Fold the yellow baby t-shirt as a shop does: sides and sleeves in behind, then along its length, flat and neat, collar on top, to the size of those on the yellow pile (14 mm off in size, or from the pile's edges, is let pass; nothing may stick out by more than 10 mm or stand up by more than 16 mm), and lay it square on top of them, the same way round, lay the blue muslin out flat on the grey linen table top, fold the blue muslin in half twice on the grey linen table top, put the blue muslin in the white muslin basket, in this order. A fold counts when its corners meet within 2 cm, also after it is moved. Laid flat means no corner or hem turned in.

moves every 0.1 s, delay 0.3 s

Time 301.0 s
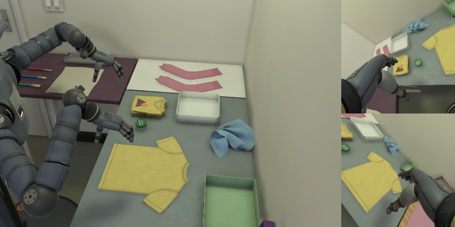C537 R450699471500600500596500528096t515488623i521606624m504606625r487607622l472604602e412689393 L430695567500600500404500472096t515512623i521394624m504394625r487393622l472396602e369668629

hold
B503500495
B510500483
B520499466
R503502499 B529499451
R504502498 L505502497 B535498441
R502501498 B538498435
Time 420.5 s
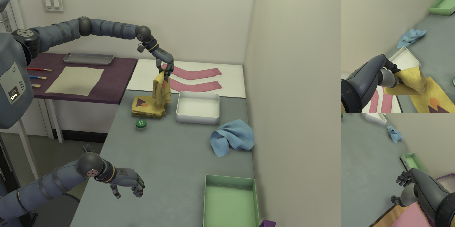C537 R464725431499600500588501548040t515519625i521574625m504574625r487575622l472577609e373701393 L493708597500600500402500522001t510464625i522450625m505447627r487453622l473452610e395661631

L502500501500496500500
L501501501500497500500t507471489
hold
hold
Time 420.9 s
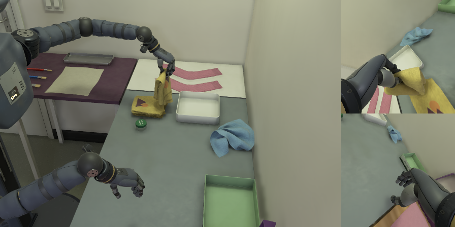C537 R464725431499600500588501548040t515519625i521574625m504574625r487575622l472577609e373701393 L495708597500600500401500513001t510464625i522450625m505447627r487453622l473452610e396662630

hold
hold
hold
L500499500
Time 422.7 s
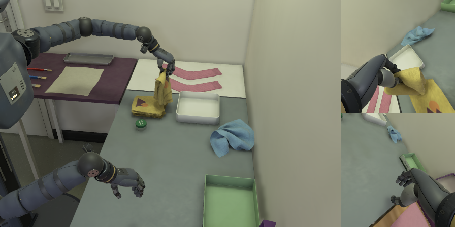C537 R465725431499600500588501548040t515519625i521574625m504574625r487575622l472577609e374701393 L494708597500600500401500511001t510464625i522451625m505446627r487453622l473452610e396662631

L488500501 B512500500
L487500502 B513500500
L486500502 B514500500
L485499502 B515500500
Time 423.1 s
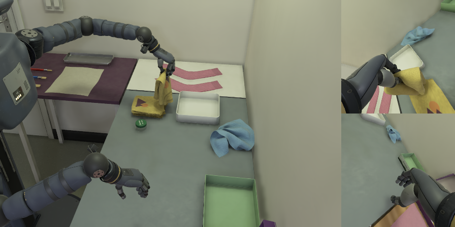C537 R469725431499600500588501548040t515519625i521574625m504574625r487575622l472577609e378701393 L495708597500600500401500511001t510464625i522451625m505446627r487453622l473452610e397661632

L485499501 B516500500
L485500501 B516500500
L485500502 B516500500
L484500502 B515500500
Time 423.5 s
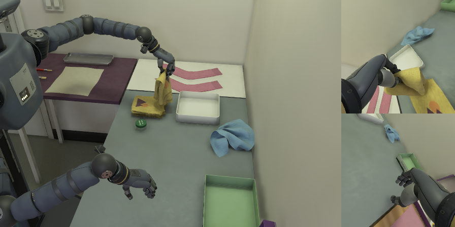C537 R475725430499600500588501548040t515519625i521574625m504574625r487575622l472577609e384701392 L495708598500600500401500511001t510464625i522451625m505446627r487453622l473452610e398660635

L484500501 B515500500
L485499501 B515500500
L487499501 B514500500
L488500502 B512500500
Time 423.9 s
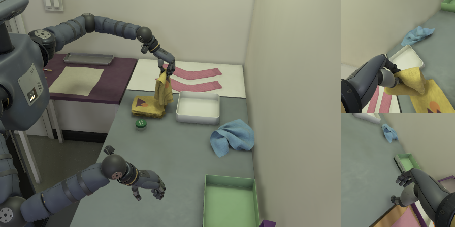C537 R482725430499600500588501548040t515519625i521574625m504574625r487575622l472577609e391701391 L495708598500600500401500511001t510464625i522451625m505446627r487453622l473452610e399659637

L488500502 B511500499
L489500501 B510500500
L492500501 B508500500
L494500500 B507500500
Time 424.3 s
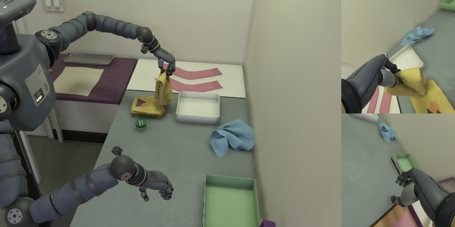C537 R488725429499600500588501548040t515519625i521574625m504574625r487575622l472577609e397701391 L495708597500600500401500511001t510464625i522451625m505446627r487453622l473452610e399657638

L495499500 B505500500
L497499501 B503500500
L498499500
hold
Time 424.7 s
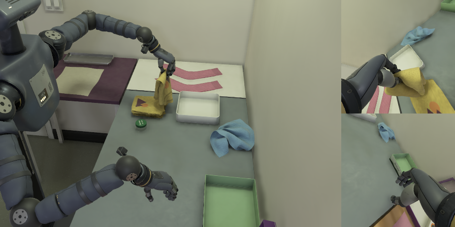C537 R492725428499600500588501548040t515519625i521574625m504574625r487575622l472577609e401701390 L495708597500600500401500511001t510464625i522451625m505446627r487453622l473452610e400656639

hold
L500500500
hold
hold
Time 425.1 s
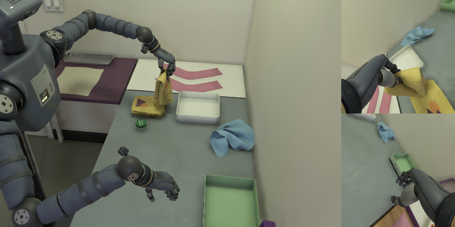C537 R493725428499600500588501548040t515519625i521574625m504574625r487575622l472577609e402701390 L495708597500600500401500511001t510464625i522451625m505446627r487453622l473452610e400656639

hold
hold
hold
L500500500500500501500
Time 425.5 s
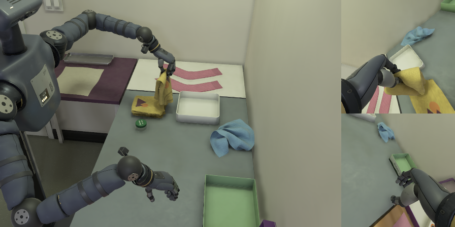C537 R493725428499600500588501548040t515519625i521574625m504574625r487575622l472577609e402701390 L495708597500600500401500511001t510464625i522451625m505446627r487453622l473452610e400656639

L501500500500500503500
L502499500501500506500
L503500500501500508500
L504500499501500510500
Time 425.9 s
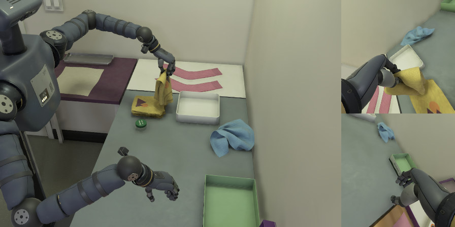C537 R493725428499600500588501548040t515519625i521574625m504574625r487575622l472577609e402701390 L495708597499600500401499511001t510464625i522451625m505446627r487453622l473452610e400656639

L505500499502500512500
L505500499502500514500
L505501499502500514500
L505501500502500514500
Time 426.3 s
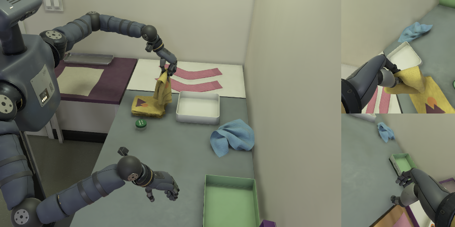C537 R493725428499600500588501548040t515519625i521574625m504574625r487575622l472577609e402701390 L496708597487599501401487511001t510464625i522451625m505446627r487453622l473452610e406658637

L504501500502500514500
L504501499502500514500
L505501499502500514500
L505501499502500514500
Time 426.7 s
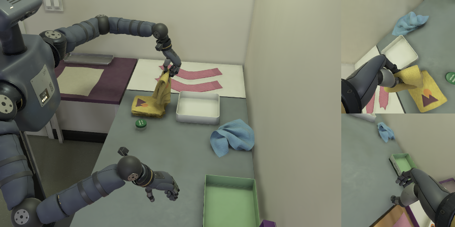C537 R493725428499600500588501548040t515519625i521574625m504574625r487575622l472577609e402701390 L497708597467594503406467511001t510464625i522451625m505446627r487453622l473452610e418660632

L505501500502500514500
L504501500502500514500
L504502499502500514500
L504502499502500514500
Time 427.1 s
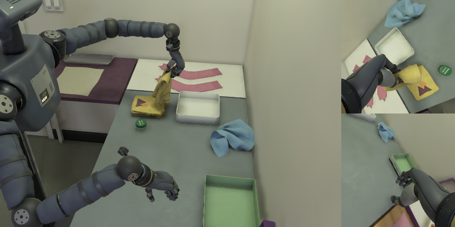C537 R493725428499600500588501548040t515519625i521574625m504574625r487575622l472577609e402701390 L499709597447585505416447510001t510464625i522451625m505447627r487453622l473452610e429661624

L504502500503500514500
L504501500502500514500
L504501499502500513500
L503502500502500510500
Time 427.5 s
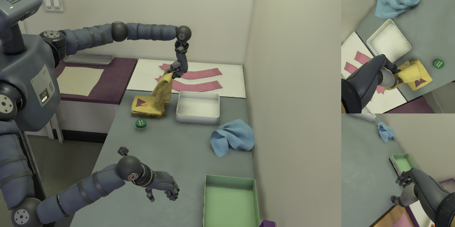C537 R493725428499600500588501548040t515519625i521574625m504574625r487575622l472577609e402701390 L500709597430571507430429508001t510465625i522451625m505447627r487453622l473452610e440661614

L502501500501500508500
L501500500501501506500
L501500500501501504500
L500500500
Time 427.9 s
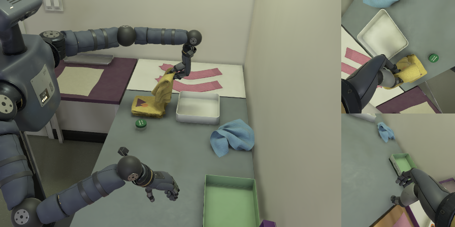C537 R493725428499600500588501548040t515519625i521574625m504574625r487575622l472577609e402701390 L501709597418556508444417506001t510465625i522451625m505447627r487453622l473452610e449660602

hold
hold
hold
hold
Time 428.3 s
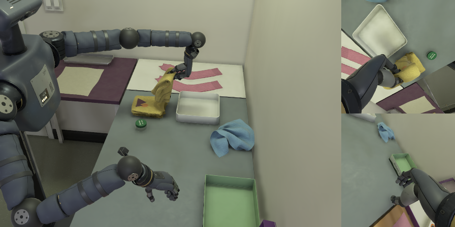C537 R493725428499600500588501548040t515519625i521574625m504574625r487575622l472577609e402701390 L501709597414550509450414505001t510465625i522451625m505447627r487453622l473452610e453660595

hold
hold
hold
hold
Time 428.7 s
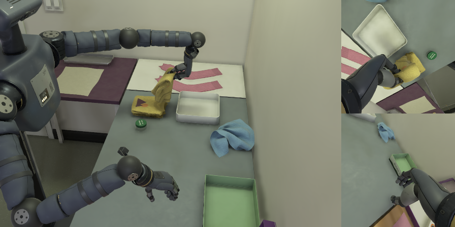C537 R493725428499600500588501548040t515519625i521574625m504574625r487575622l472577609e402701390 L501709597414550510450414505001t510465625i522451625m505447627r487453622l473452610e453660596

hold
hold
hold
hold
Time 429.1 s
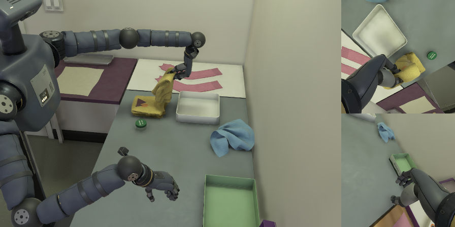C537 R493725428499600500588501548040t515519625i521574625m504574625r487575622l472577609e402701390 L501709597414550510450414505001t510465625i522451625m505447627r487453622l473452610e453660596

hold
hold
hold
hold
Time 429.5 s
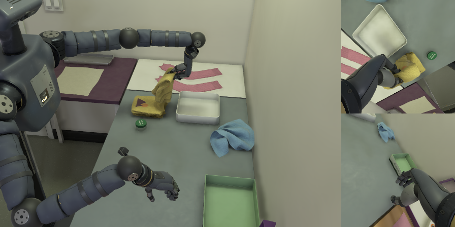C537 R493725428499600500588501548040t515519625i521574625m504574625r487575622l472577609e402701390 L501709597414550510450414505001t510465625i522451625m505447627r487453622l473452610e453660596

hold
hold
hold
hold
